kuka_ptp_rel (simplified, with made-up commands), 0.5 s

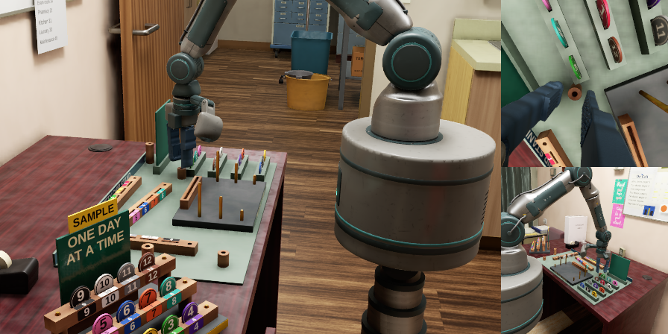R joints -1 47 105 0 28 -59, 571 9 55, 0 0 -100, -87 50 0, 33. Torso joints 194. Base. Camera -34 1436 616, 27 -90 -35, -95 -30 3

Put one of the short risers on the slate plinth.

PTP_REL {A1 0.22, A2 3.80, A3 -1.66, A4 0.00, A5 -2.16, A6 -0.21}
